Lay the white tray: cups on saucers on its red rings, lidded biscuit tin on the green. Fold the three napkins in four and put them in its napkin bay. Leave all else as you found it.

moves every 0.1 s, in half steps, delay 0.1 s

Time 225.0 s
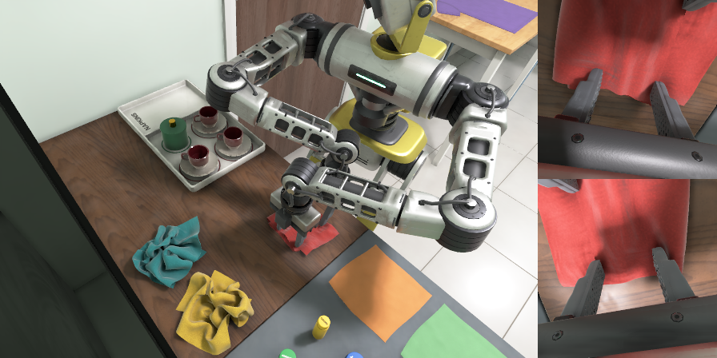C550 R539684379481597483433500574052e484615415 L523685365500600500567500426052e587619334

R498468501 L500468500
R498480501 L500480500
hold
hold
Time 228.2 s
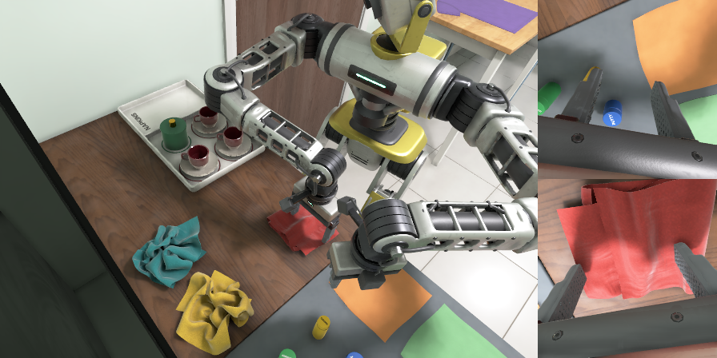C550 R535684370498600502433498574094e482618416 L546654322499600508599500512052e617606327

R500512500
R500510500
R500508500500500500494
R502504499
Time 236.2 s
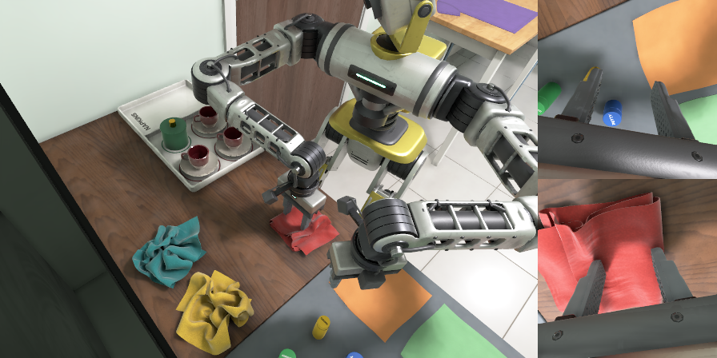C550 R527686376500600500433500574050e474619424 L546654322499600508599500512052e618605328

R497504502500500500495
R495504504
R495502506500500500494
R495504506
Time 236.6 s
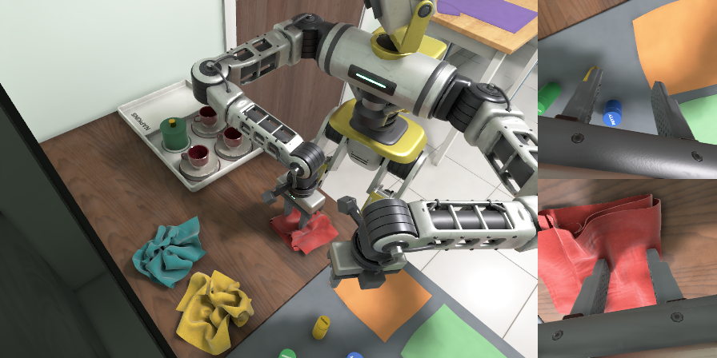C550 R527686376500600499433501574040e474619425 L546654322499600508599500512052e618605328

R495504504501500502496
R495502504
R495504506500500500494
R495504506
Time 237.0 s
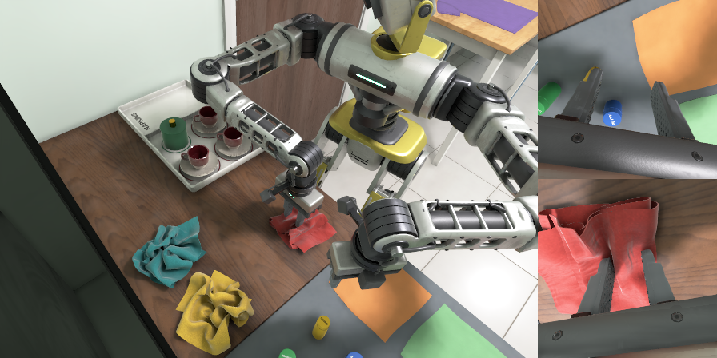C550 R526686377500600500433500574030e473619426 L546654322499600508599500512052e618605328

R496504505
hold
R497504502
hold
hold
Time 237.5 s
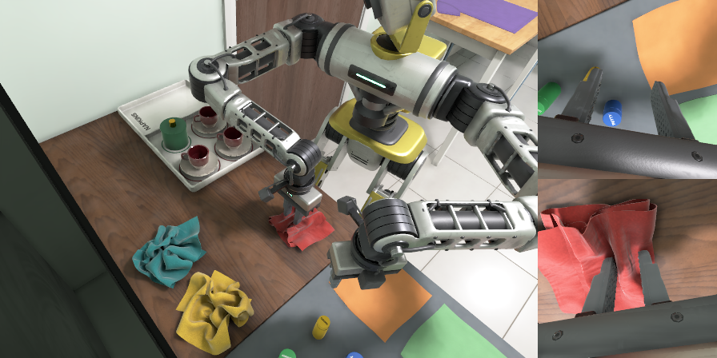C550 R525686378500600499433501574024e473619427 L546654322499600508599500512052e618605328

R498504504501500502496
R496504505501500502490
R495504506502500499490
R495504506502500499490
R495504506501500502493
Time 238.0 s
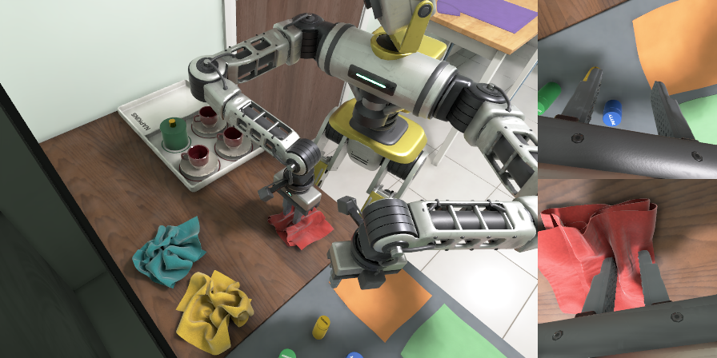C550 R525686379500600499433501574016e472619427 L546654322499600508599500512052e618605328

R494504505
R494504505500500500497
R495504506
hold
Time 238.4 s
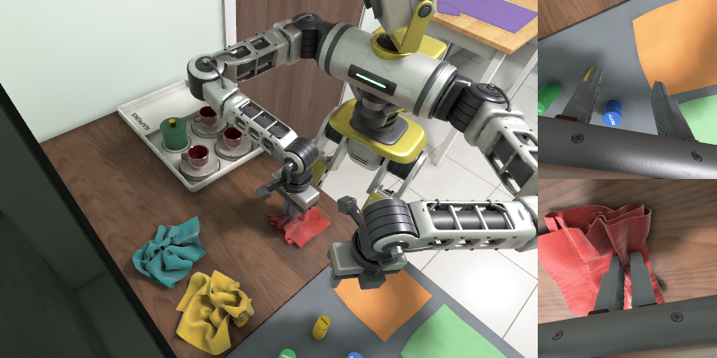C550 R524686380500600499433500574009e471619428 L546654322499600508599500512052e618605328

hold
hold
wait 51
R500492500
R500480500
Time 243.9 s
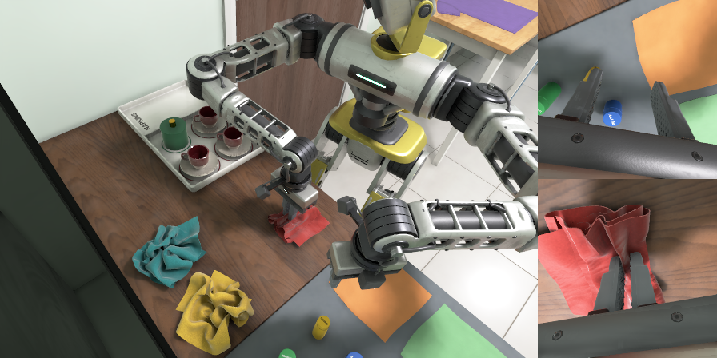C550 R523686380500600499433501574008e471619429 L546654322499600508599500512052e618605328

R502474499
R502470499500500500495
R502464499500504500500e500474497
R500460500500508500500
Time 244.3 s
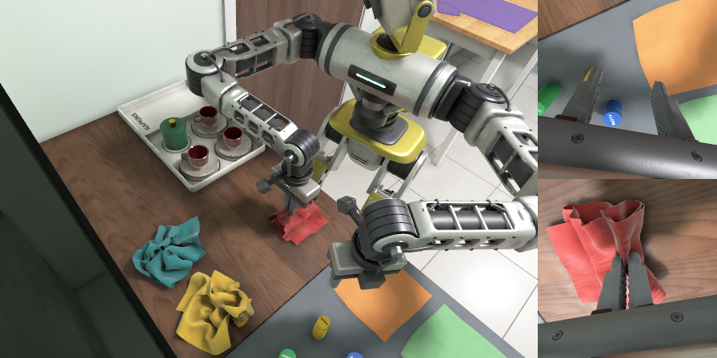C550 R524680380500600500433500575005e471617429 L546654322499600508599500512052e617605328

R500458500500508500500
R498456501500508500500
R498456501500510500500
R500458500500510500500
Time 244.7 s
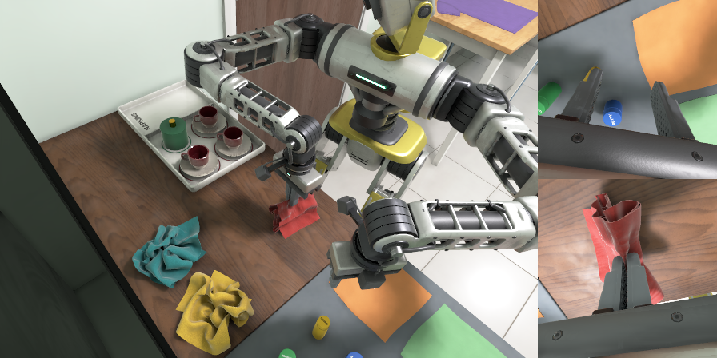C550 R523670380500600499438501579003e471611429 L546654322499600508599500512052e617605328

R501458502503508500500
R500456500500508500500
R498458501500510500500
R498460501500510500500
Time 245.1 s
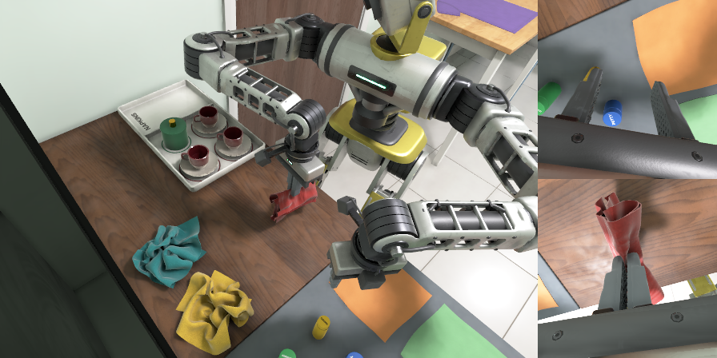C550 R524661380500600499444500583003e471606430 L546654322499600508599500512052e617605328

R500476500
R500492500
hold
hold
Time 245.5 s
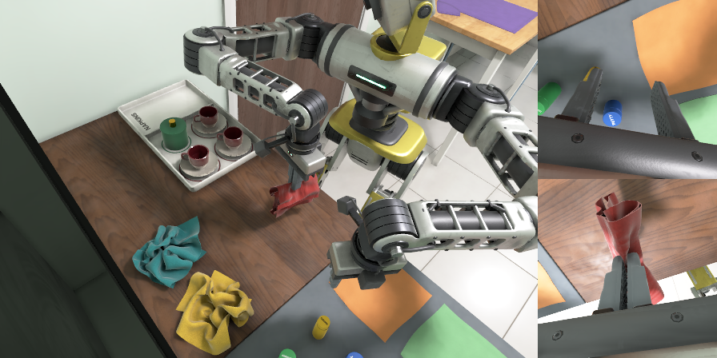C550 R523657380500600500447500585003e471604430 L546654322499600508599500512052e617605328

hold
hold
hold
hold
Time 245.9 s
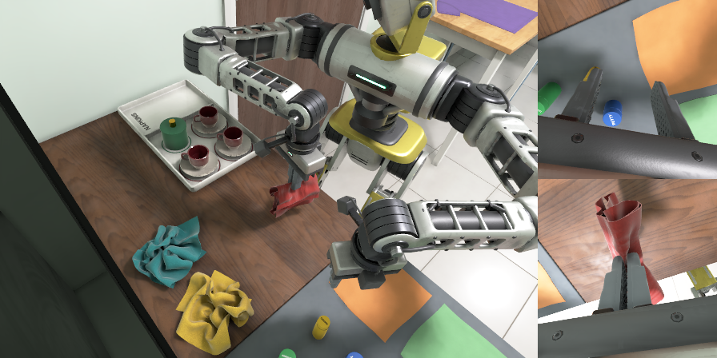C550 R523657380500600500447500585003e471604430 L546654322499600508599500512052e617605328

hold
L498500504514498502500
L496498508525498503500
L496498511529498505500
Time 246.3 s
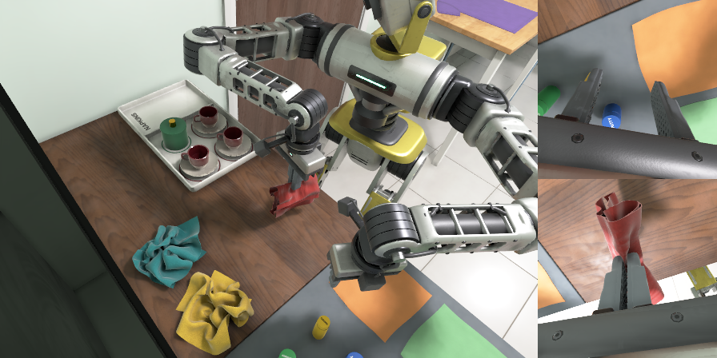C550 R523657380500600500447500585003e471604430 L546654322498599515599500513052e617606328

L497498512531498504500
L496498511531498504500
L496498511529498505500
L496498511529496505500
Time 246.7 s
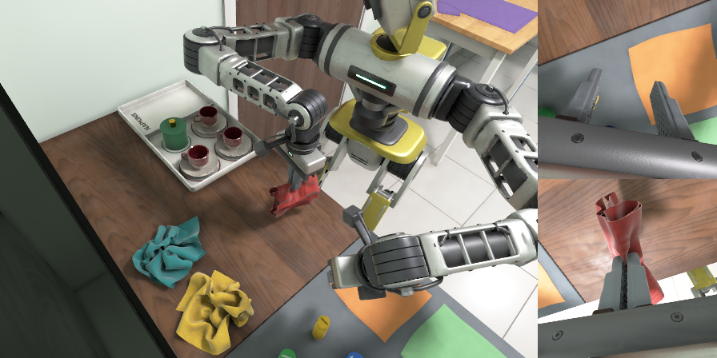C550 R523657380500600500447500585003e471604430 L545653325494593537599500515052e616609327

L496496511531496504500
L494496509530498503500
L496496508528498504500
L498498507517498502500
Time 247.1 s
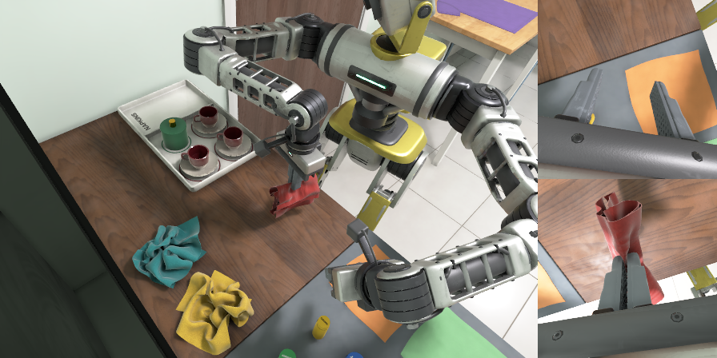C550 R523657380500600500447500585003e471604430 L544653327490582557599500517052e614613327

hold
L500500500500500500500
hold
R500498500
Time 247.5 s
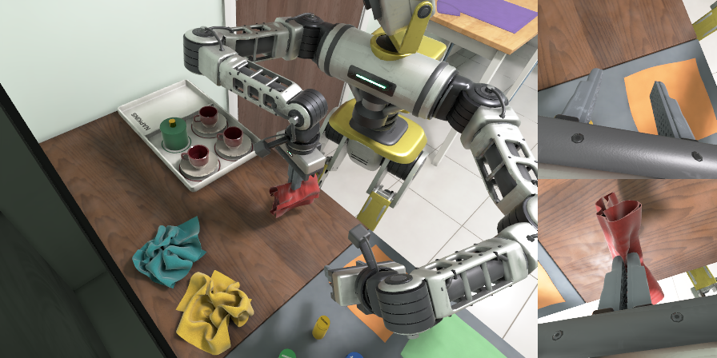C550 R523657380500600500447500585003e471604430 L543653328489579561598500518052e613615327

R495490504500504500500 L500500500
R489480509500506500500
R485474514500508500500
R482472516500510500500
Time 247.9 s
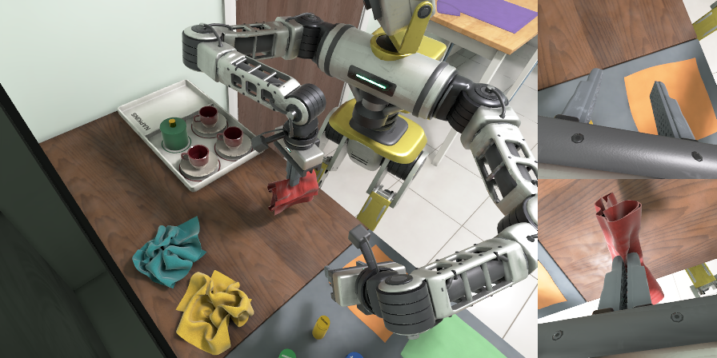C550 R522654382500600500449500586003e470603431 L543653327489579561598500518052e613615327

R478472517498510501500
R472472519498512501500
R469472522500512500500e484482538
R464472522500512500500
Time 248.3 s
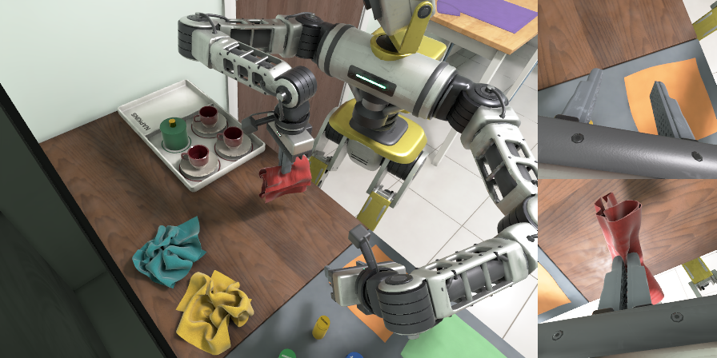C550 R516648386499600499457501590003e467600437 L543653327489579561598500518052e613615327

R460472523498514501500
R457474526497514500500
R453474528499514498500
R449476529500516500500
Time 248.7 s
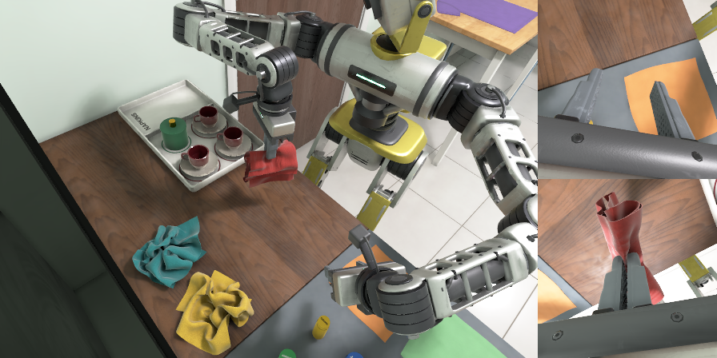C550 R507641391500600497466503594003e463597447 L543653327489579561598500518052e613614327

R446478529498518501500
R445478530498518501500
R442480532498516501500
R440482533498518501500
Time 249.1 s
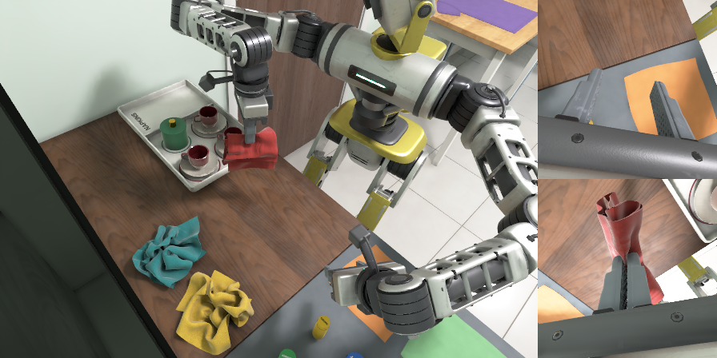C550 R495636397499600496478504598003e460597459 L543653328489579561598500518052e613615327

R437484533498518501500
R434484533498518501500
R433486534498520501500e500502556
R434488535498520501500
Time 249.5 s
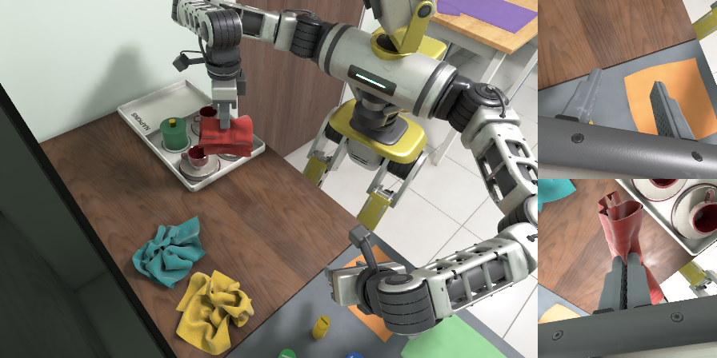C550 R481633405498600495492505600003e459599471 L543653327489579561598500518052e613614327

R432490537498520501500
R431492535500520500500
R431492535497520500500
R430494536498520501500
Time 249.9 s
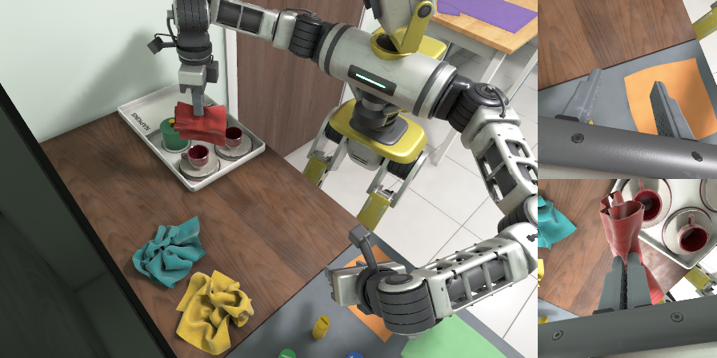C550 R466631412497600494507506600003e459600482 L543653327489579561598500518052e613614327

R428498538498520501500
R430498536498520501500
R431500538498520501500
R431502538498520501500
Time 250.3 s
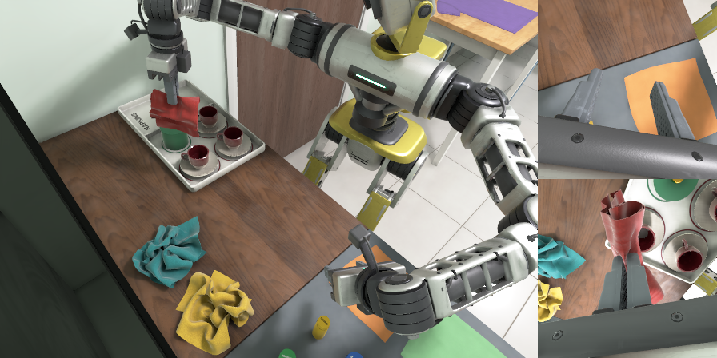C550 R451630420496600493522508597003e460603490 L543653327489579561598500518052e613614327

R431504535498518501500
R431504535498518501500e507502522
R434506535498520501500
R434508535498520501500
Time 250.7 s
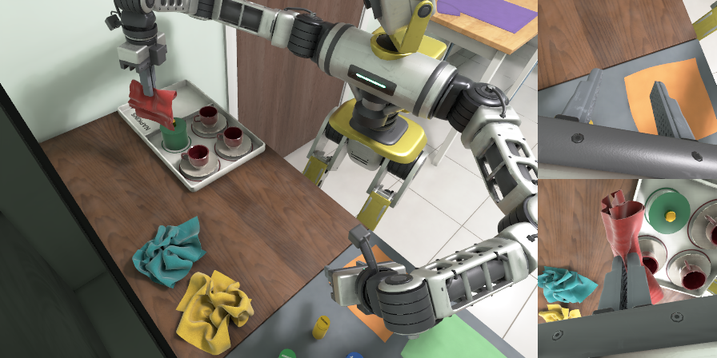C550 R435631428495600492535509593003e461605494 L543652327489579561598500518052e613614327

R437512536498518501500
R438514535498518501500
R441516535497518502500
R443518534498516501500
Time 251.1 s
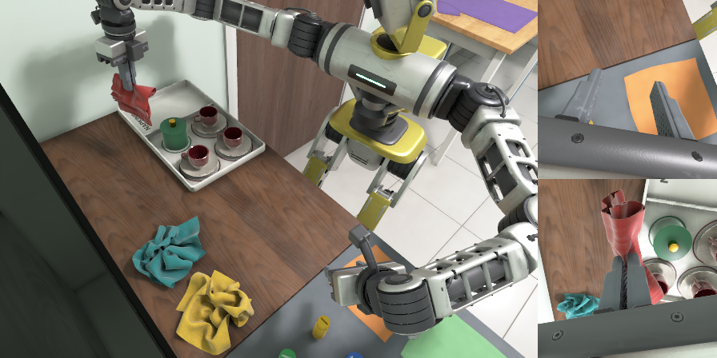C550 R421634436493599491548511587003e462606496 L543653328489579560598500518052e613614327

R446520531498516501500
R449520529498516501500
R453524531498516501500
R457526530498516501500
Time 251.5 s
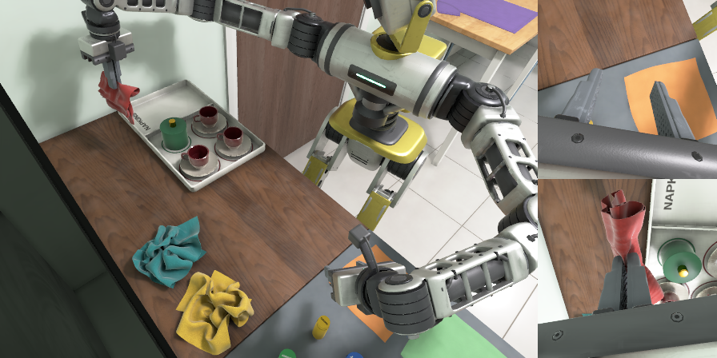C550 R410638443492599491558512580003e462607497 L543653327489579560598500518052e613614327

R462528529498514501500
R467530526498512501500
R471532522498512501500
R476532521500512500500
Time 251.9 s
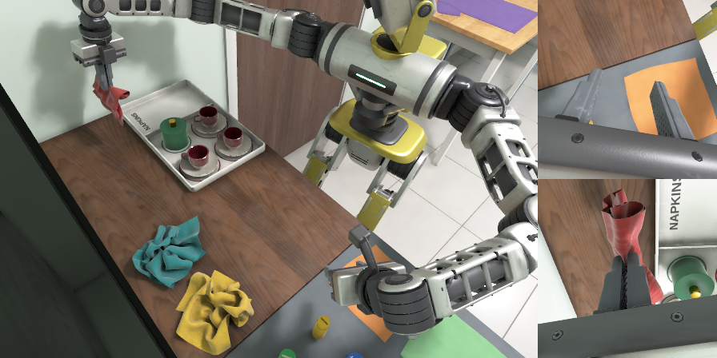C550 R402645449491599491566513574003e462608497 L543653327489579560598500518052e613614327

R482532519500512500500
R488532517498510501500
R493528513498508501500
R496524511497508500500
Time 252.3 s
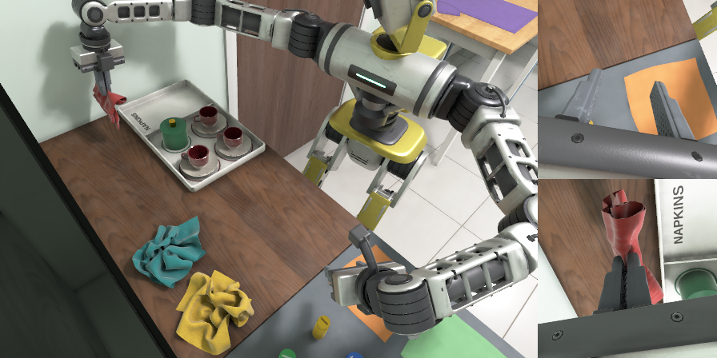C550 R398652453490599491572514568003e462610498 L543653327489579560598500518052e613614327

R498514507
R500506503
hold
hold
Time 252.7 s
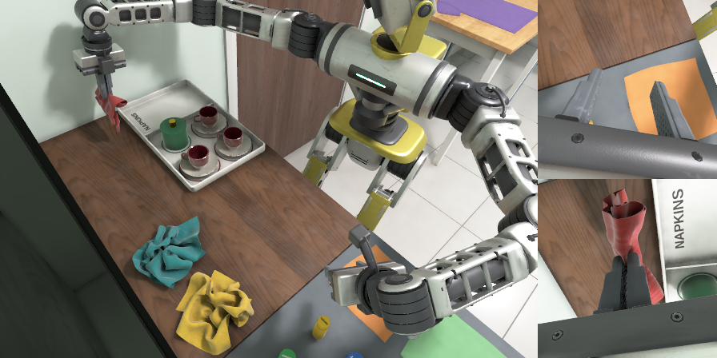C550 R397654454490599490573514566003e462611499 L543653328489579560598500518052e613614327

hold
hold
hold
hold
R504514502498500504500
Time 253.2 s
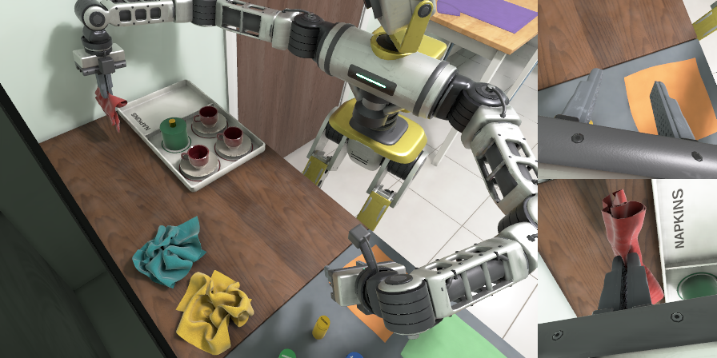C550 R397654454490599490573514566003e462611499 L543653328489579560598500518052e613614327

R506528505495500506500
R507534510495500506500
R510532510494500505500
R513528510492500506500
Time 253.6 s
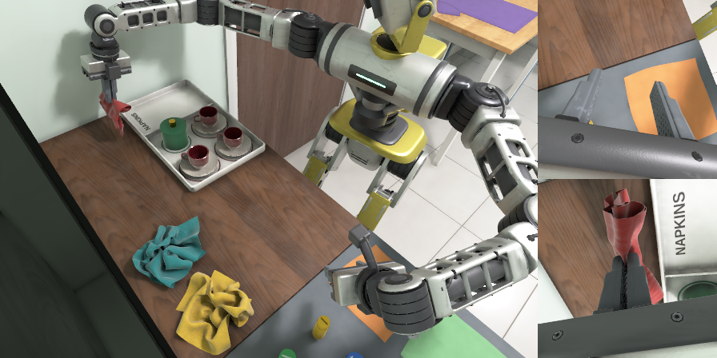C550 R399660455486598487572519566003e464613504 L543653328489579561598500518052e613614327

R515526513492500509500
R519524515493500508500
R521522517495502504500
R522522519497502502500
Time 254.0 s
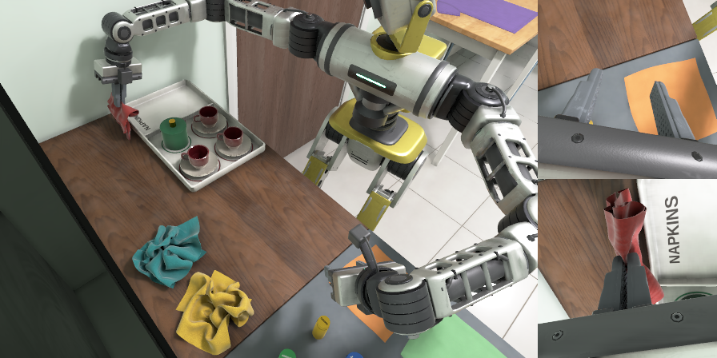C550 R402666458480596482571527565003e469614512 L543653328489579561598500518052e613614327

R523520520
R523518520
R522518519
R521518521502500499500e517504519
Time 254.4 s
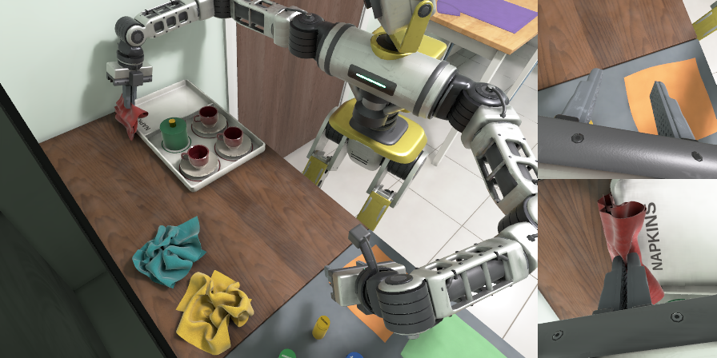C550 R407670463479596481571528564003e474614519 L543653328489579561598500518052e613614327

R521518521
R523518520504500495500
R522518519507500492500
R522520519508500491500
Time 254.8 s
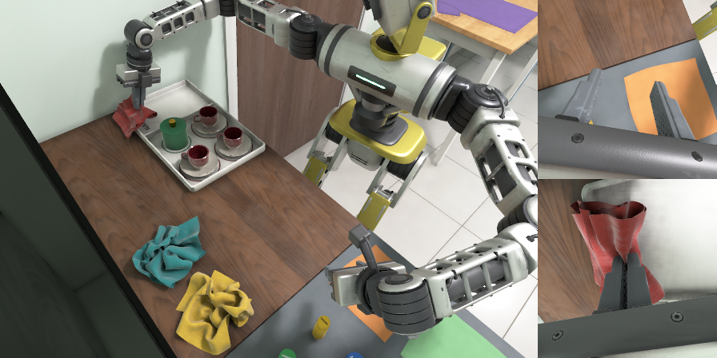C550 R412674467482597483572525565003e477614523 L543652328489579561598500518052e613615327

R522520519510500490500
R523518520509500488500
R522518519509500488500
R520520520510500487500
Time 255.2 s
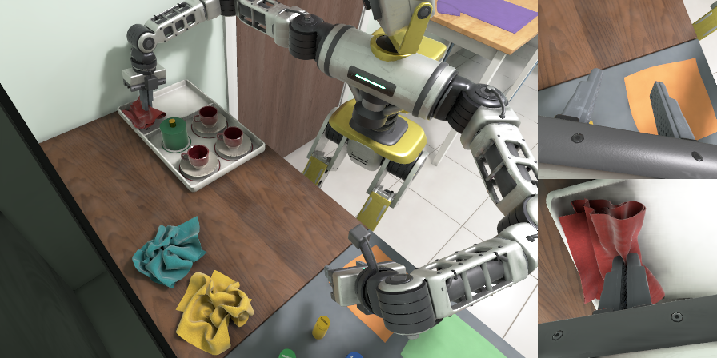C550 R417678471489599490573515566003e478614523 L543653327489579560598500518052e613615327

R519518518513500487500
R511510511
R505504504503500498500
hold
